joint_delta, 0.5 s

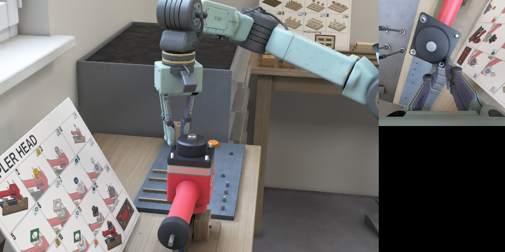R joints 36 107 -76 91 -73 103 -41, 731 108 201, 0 0 -100, 98 18 0, 16. Torso joints 600. Base. Camera 843 1219 628, -11 -93 -34, -99 11 3

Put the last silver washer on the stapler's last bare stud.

R557530539495534535516506 B500500500
